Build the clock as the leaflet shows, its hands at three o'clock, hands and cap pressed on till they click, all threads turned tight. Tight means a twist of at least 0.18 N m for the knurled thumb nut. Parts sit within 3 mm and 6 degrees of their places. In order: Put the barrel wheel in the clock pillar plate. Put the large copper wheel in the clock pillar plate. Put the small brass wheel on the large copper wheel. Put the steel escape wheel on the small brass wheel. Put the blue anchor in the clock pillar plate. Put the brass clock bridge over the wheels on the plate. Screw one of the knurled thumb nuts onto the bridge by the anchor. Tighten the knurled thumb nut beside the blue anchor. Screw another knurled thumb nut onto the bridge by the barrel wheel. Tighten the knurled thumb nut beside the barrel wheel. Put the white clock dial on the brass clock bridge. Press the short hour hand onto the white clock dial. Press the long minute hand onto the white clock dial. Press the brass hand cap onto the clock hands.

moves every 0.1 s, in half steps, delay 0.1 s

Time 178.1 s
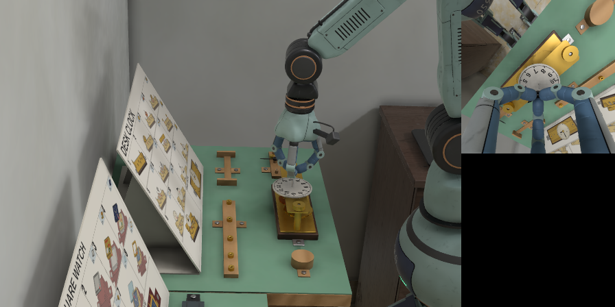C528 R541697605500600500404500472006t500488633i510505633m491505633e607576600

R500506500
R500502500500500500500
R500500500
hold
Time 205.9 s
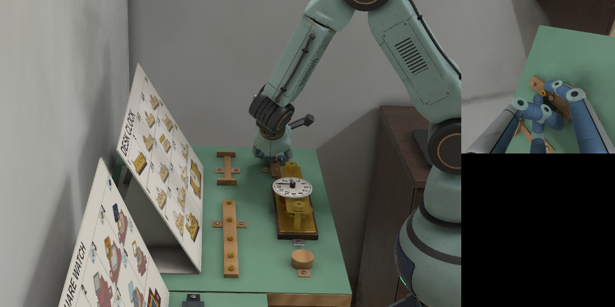C528 R535715665510575566489567426025t500528603i518510650m489506648e568592610

Rm504498499
hold
Rt500500501
Rt500500501
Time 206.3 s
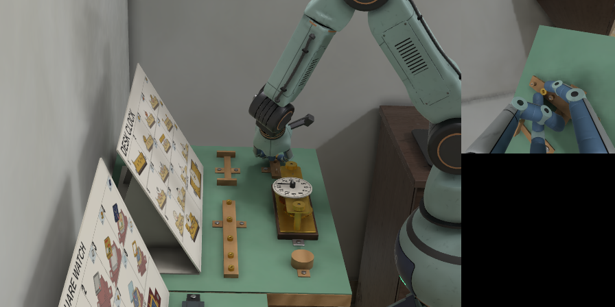C528 R535715665510575566489567426023t500529602i518510650m492504647e568592610

hold
hold
R499500501t500500499
R499496501
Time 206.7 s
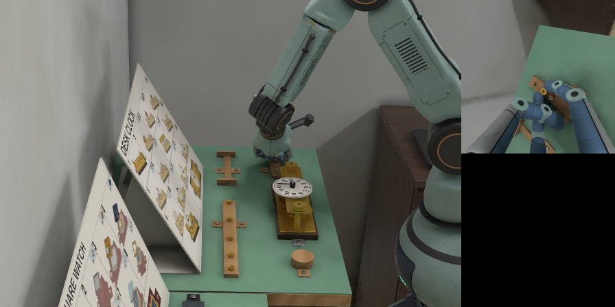C528 R535715665510575566489567426023t500528603i518510650m493504647e568592610

R499492501
R500486500
R499480499500502500500t500500501
R500482500
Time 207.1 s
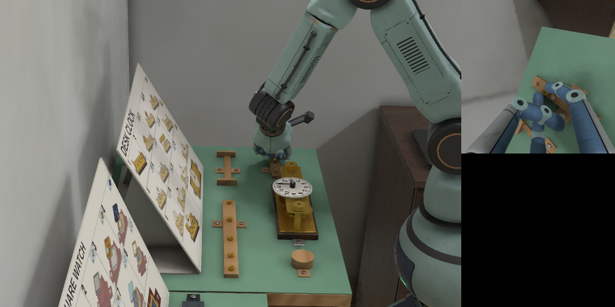C528 R535713665510575566488567426022t500529602i516512649m493504647e570591609

R500490500
hold
Rt500499499
hold
Rt500500499i504500500m497502500
Rt500500499
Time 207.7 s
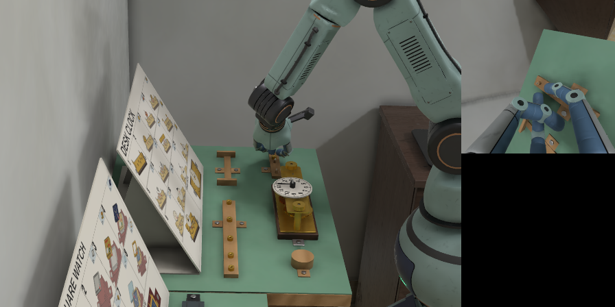C528 R535711665510575566488567426021t500528602i515512649m493504647e571590609

Rt500501500
Rt500500499i503501500m497502500
Rt500499499i503501499m497502500
Rt500499500i503501500
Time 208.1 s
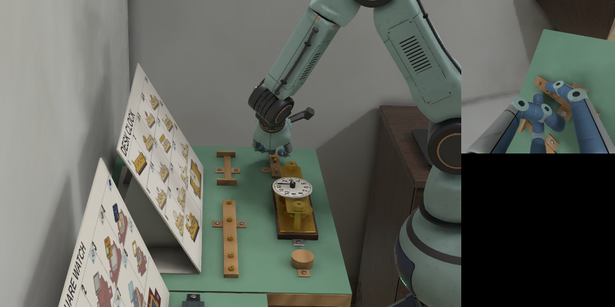C528 R535711665510575566488567426026t500528601i519512649m490506647e571590609

Rt500499499i503501499m497501499
Rt500500498m497501499
Rt500500499m497502500
Ri500500499m497502500
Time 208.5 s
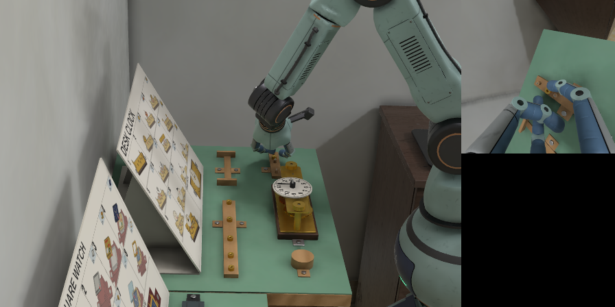C528 R535711665510575566488567426029t500527599i522513648m487507646e571590609

Rt500500502i499499499m497502500
Rt500501502i499499499m496502500
Rt500501502m496502500
R501500501496500499500t500501502m496503501
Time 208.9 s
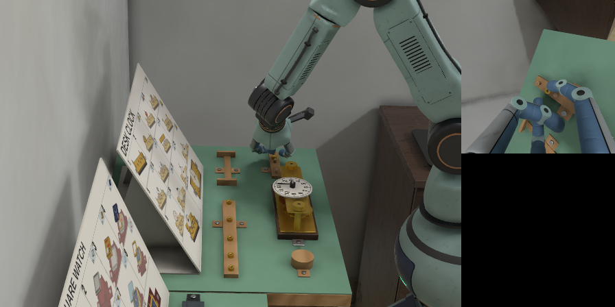C528 R535711665510575566488567426032t500528601i522513647m483510646e571590609

R502500504483500501500t500500501m497502501
R503498505472500504500
R503498505465500506500
R502500507465500506500t500500499
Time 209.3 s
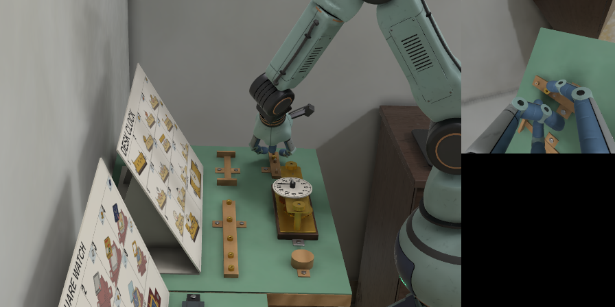C528 R535711666510582557487558419035t500528602i521512647m479512647e575588610

R502500507465500506500
R502500507463498505500t500500501
R502500507465498506500t500500501
R500502506465500506500
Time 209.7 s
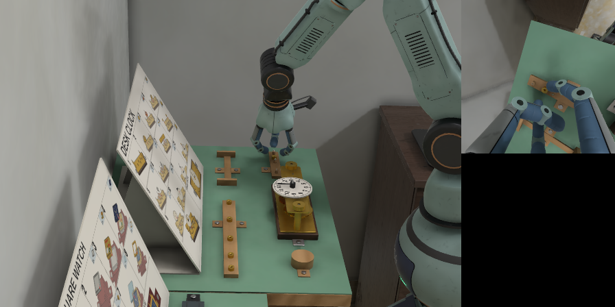C528 R536711667506594534485534407035t500528602i521512647m479512647e579586614

R500502506463500505500
R500502506463500505500t500500499
R500502506465498506500
R502504504465498506500
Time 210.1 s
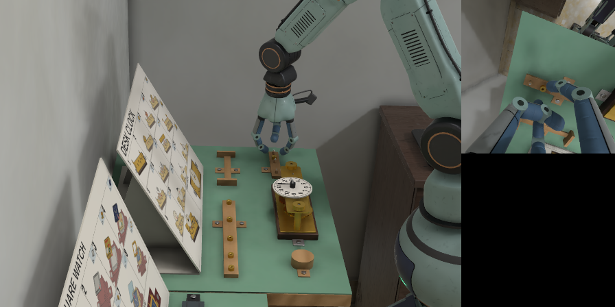C528 R536712668502600508484508402035t500528602i521512647m479512647e579587620

R502504504465500506500t500500501
R500504506465500506500t500500501
R500504506465500506500
R500504506465500506500
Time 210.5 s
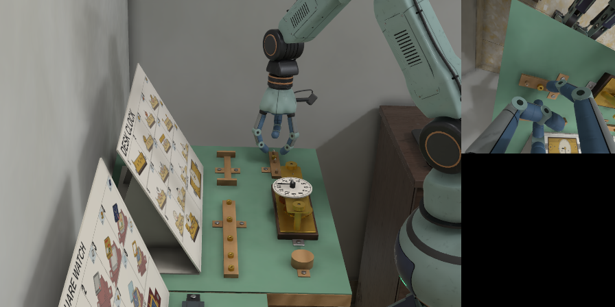C528 R536712668497598482485482403035t500528603i521512647m479512647e577591629

R503504505465500506500t500500499
R503504505465500506500
R500504506465500506500
R500504506469500505500t500500501
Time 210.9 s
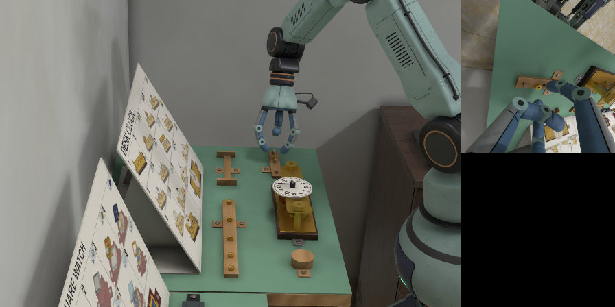C528 R536713668493590457486456411036t500529602i521512647m479512647e574598640

R500502503485500502500t500500501
R500502500496500502500
hold
Rt500500499
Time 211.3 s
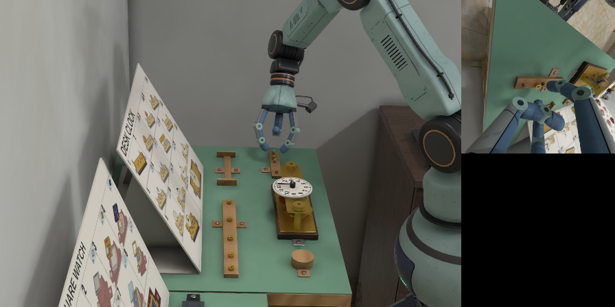C528 R536713669491583445487444418035t500528603i521512647m479512647e573603646

R501502499
R501512499
R501520499t500500501
R501520499t500500501
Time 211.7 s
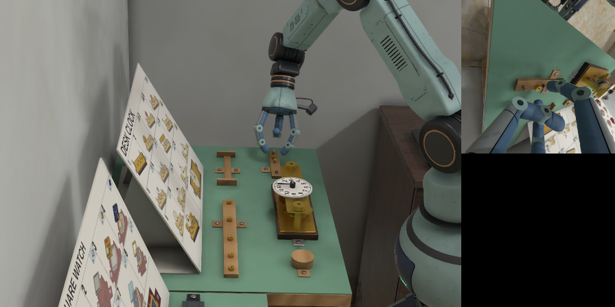C528 R536715668491583445487444418036t500529602i521512647m479512647e573604647

R501516499
hold
Rt500500499
hold
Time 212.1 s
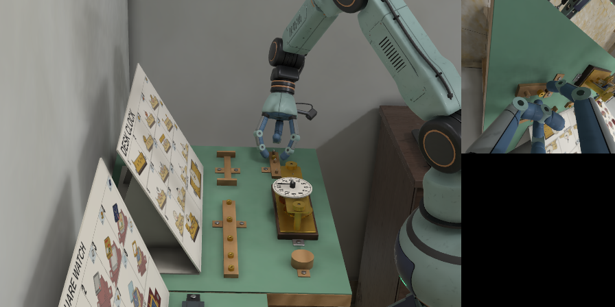C528 R536718668491583445487444418036t500529602i521512647m479512647e572605648

hold
Rt500500501i497498501m503498501
Rt500500501
hold
Ri497498501m503498501
Rt500500499i497499500m503498500
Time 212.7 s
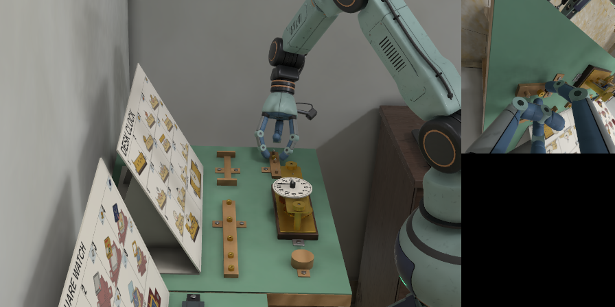C528 R536718668491583445487444418032t500529603i519511648m482511648e572605648

Ri497499500m503498500
Ri497498500m503498500
Ri497498500m503498500
Ri497498500m503498500
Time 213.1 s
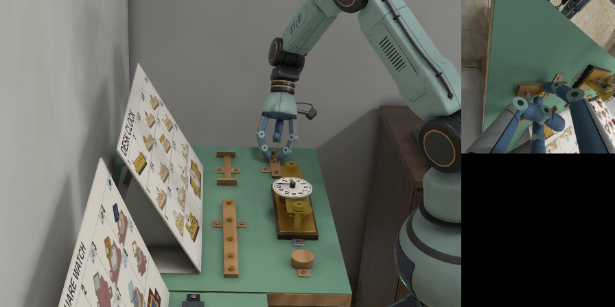C528 R536718668491583445487444418027t500529602i516509648m485509648e572605648

Rt500500501i497498500m504498500
Ri496498499m504498499
Ri496498499m505498499
Rt500500499i495498499m505497498
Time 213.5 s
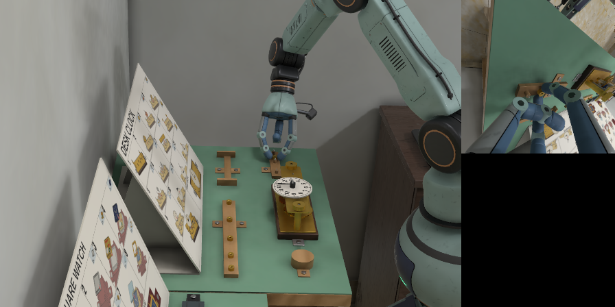C528 R536718668491583445487444418023t500529603i513507649m488507649e572605648

R499498501
Rm504498498
R500496500t500500501m504500499
R500494500
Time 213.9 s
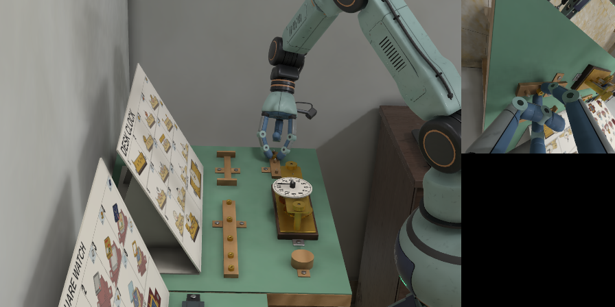C528 R536717668491583445487444418021t500529602i513506649m488505648e572605648

R500490500t500499499
R500486500
R500484500
R500486500
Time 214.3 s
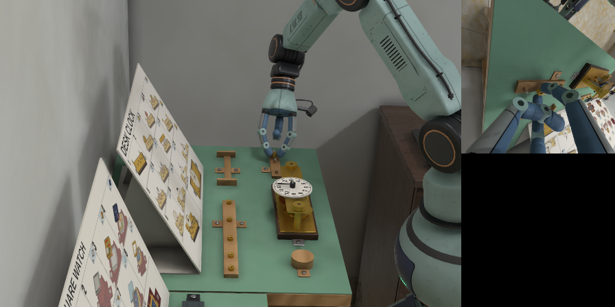C528 R536715668491583445487444418021t500528601i512506649m488506649e573604647

R500492500
hold
hold
R504498498514504494500
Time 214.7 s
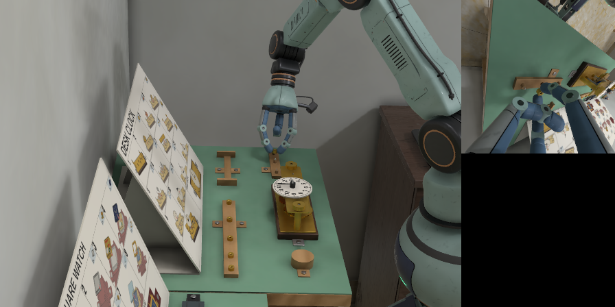C528 R536713668491583445487444418021t500528601i512506649m488506649e573603646

R510498495526508489500
R512498495533510487500
R511500497533510487500
R511500497533510487500
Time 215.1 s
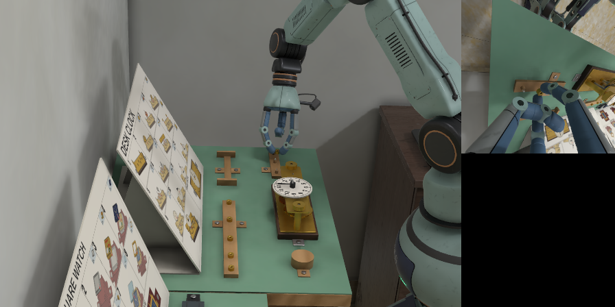C528 R538713668494591459480459411021t500528601i512506649m488506649e575597639

R510498495535510485500
R510498495535510485500
R510500495532508485500
R511502497532508485500
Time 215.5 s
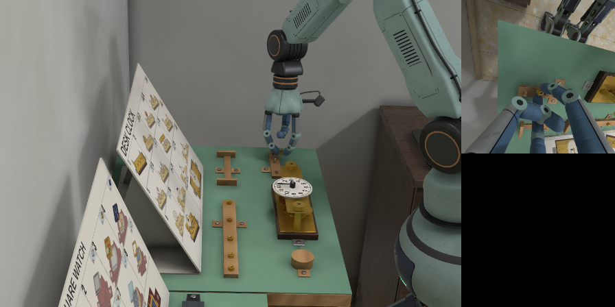C528 R541713668502599484470485406021t500528601i512506649m488506649e578591628

R511502497533510487500
R510500495533510487500
R510500495533510487500
R510502495533510487500
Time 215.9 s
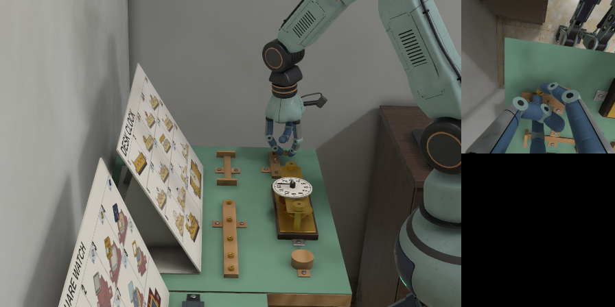C528 R543713668511599507463511408021t500528601i512506649m488506649e578588621

R510504495533512487500
R510502495533512487500
R508502497533510487500
R508504497533510487500
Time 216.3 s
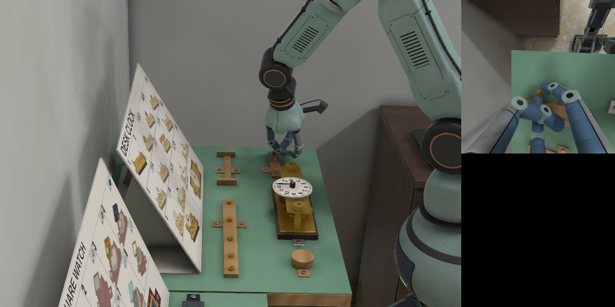C528 R545714667522593530459536417021t500528601i512506649m488506649e576588616

R508506497533510487500
R508504497533510487500
R508504497532510488500
R504510498521506492500
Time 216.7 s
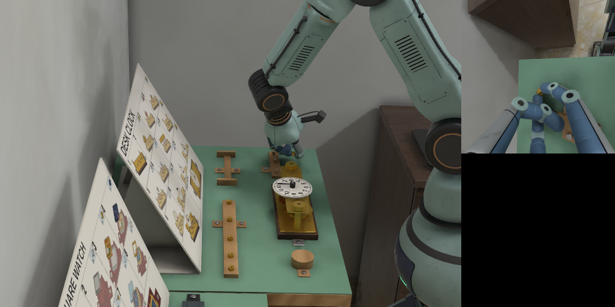C528 R548714667534580549458560431021t500528601i512506649m488506649e570592614

R501516499
R500514500
R501508501
hold
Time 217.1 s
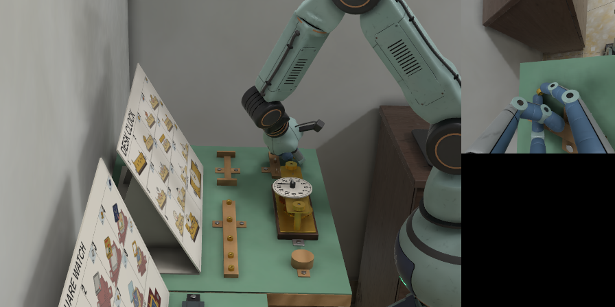C528 R548717667538574556459567438021t500528601i512506649m488506649e565595614

R500502500
hold
hold
Rt500500499i503502500m497502500
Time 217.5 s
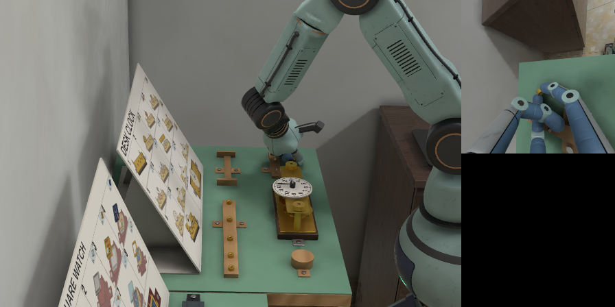C528 R548717667538574555459567438021t500528601i512506649m488506649e565595614

hold
Rt500500499
Ri503502500m497502500
Rm496502500
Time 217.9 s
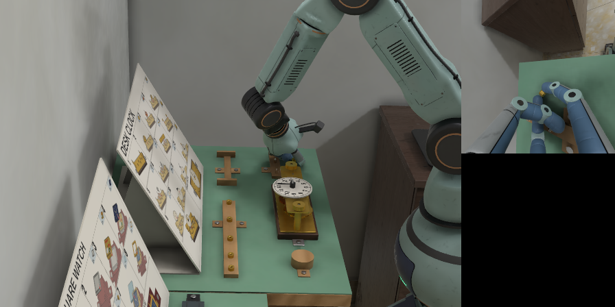C528 R548717667538574555459567438024t500528600i515507649m486507649e565595614

Rt500500501i504502501
Rt500501502i505503502m495503501
Rt500501503i505503502m495504502
Rm494505502
Ri504504502m494505502
R500502500i503504502m494506502
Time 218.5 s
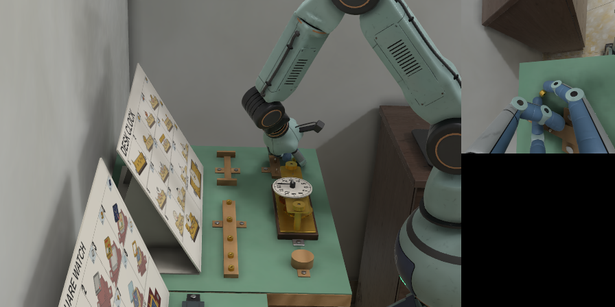C528 R548717667538574555459567438030t500529603i518508649m482509649e565595614

Rt500500499i502504501m495506502
R500502500i501504501m496506502
R500498500
R500492500i500504501m497506502
R500488500m498505501
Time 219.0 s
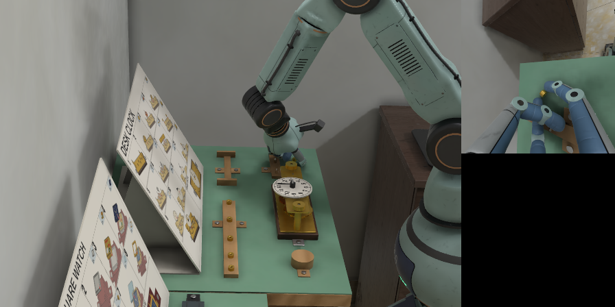C528 R549716667538574555459567438033t500529602i518511650m480511650e565595614

R500488500499500501500t500500501i499499500m501502500
R500490503488500508500i502499499m500498499
R503494505475500516500t500499500i504500500m498498499
R505496507470500521500i503501499
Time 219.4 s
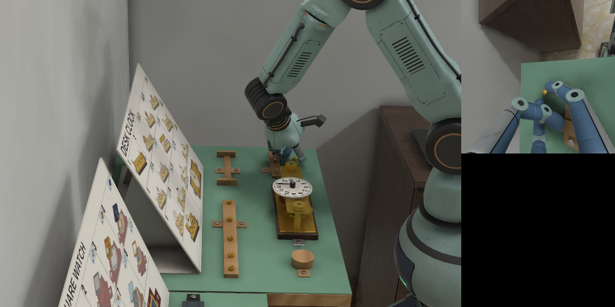C528 R549714667535579551456561434034t500529603i518511650m479514650e568593613

R506498505470500521500i503501499
R504498504470500519500i503501499m500500499
R503498505470500519500t500501500i501500499
R503498505470500521500
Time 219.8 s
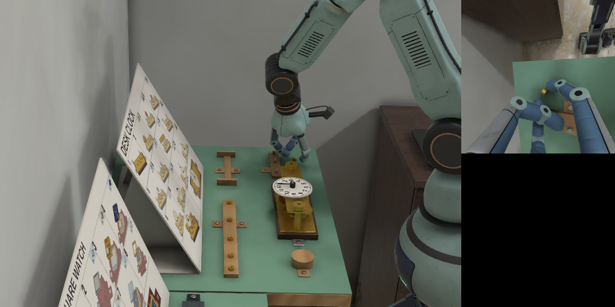C528 R549714668521593531448538423037t500528602i522513649m478513649e577587615

R503500505470500521500i499499499m501500499
R503500505469500520500i499499499
R503500505469500520500i499499499m501499499
R503500505470498521500i499500499m501499499
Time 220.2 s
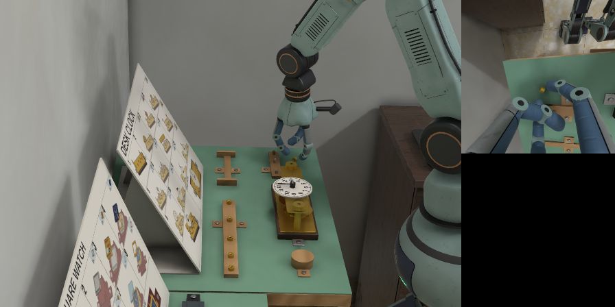C528 R550714668507599509444511418036t500529602i521512648m479512648e582586619

R503500505471498520500i499500499m501499499
R503502505470500519500
R503502505469500520500
R503502505470500521500
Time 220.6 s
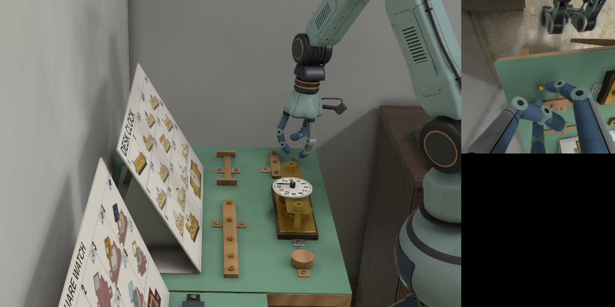C528 R550714669492599487444485418034t500529602i520511647m480511647e583587626

R502502504470500521500
R502502504470500521500
R503502505470500521500
R504504504470500521500
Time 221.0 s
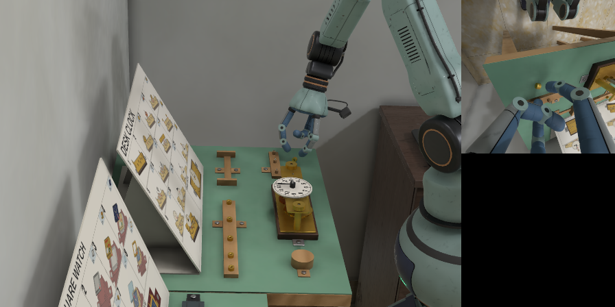C528 R550714670477591465449458425034t500529602i520511647m480511647e584591636

R503504505473500519500
R503502503482500511500
hold
hold
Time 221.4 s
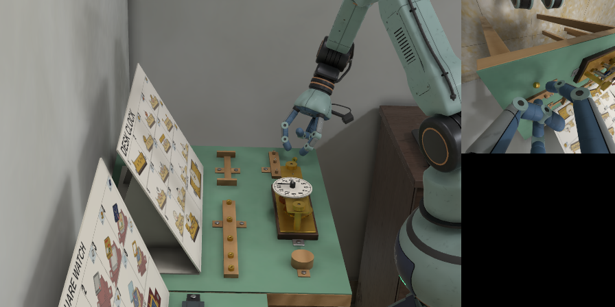C528 R550714670467581451454441433034t500529602i520511647m480511647e584596646

hold
R500508500
R500514500
R499516499
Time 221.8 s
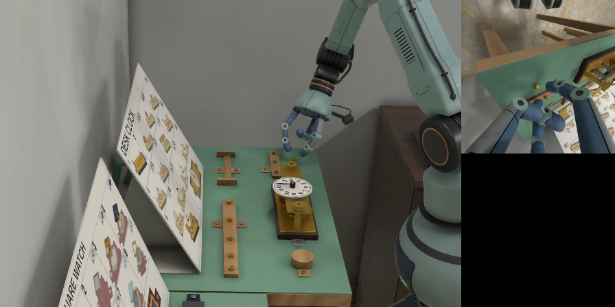C528 R550716670467581451454441433034t500529602i520511647m480511647e584597647

R499516499
R500516500
R500514500
R500508500
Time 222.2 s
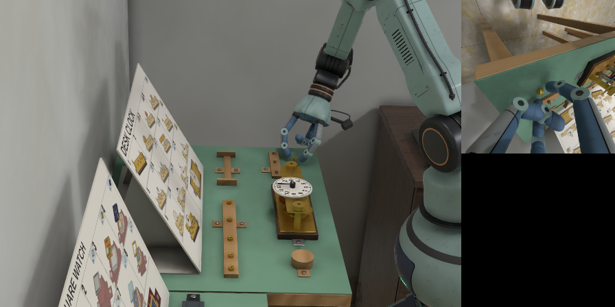C528 R550719670467581451454441433034t500529602i520511647m480511647e583598649

hold
hold
Ri497498500m503498500
hold
hold
